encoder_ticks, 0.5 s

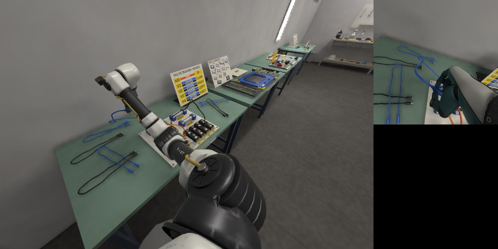R joints 48 32 88 23 -110 35, 542 -442 271, -6 26 -96, 79 -58 -21, 1, tips 17 35 106, 19 57 107, 7 45 62, -10 43 56, -22 42 51. Torso joints 409. Base. Head -64 40. Camera 33 -82 660, 32 -68 -65, -90 -43 1
2595,2413,3050,2309,796,2446,1,17,35,106,19,57,107,7,45,62,-10,43,56,-22,42,51,409,0,0,2048,1315,2508

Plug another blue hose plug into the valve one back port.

2651,2601,3043,2842,838,2332,0,21,56,94,24,37,93,7,45,63,-11,43,55,-21,41,51,409,0,0,2048,1315,2508
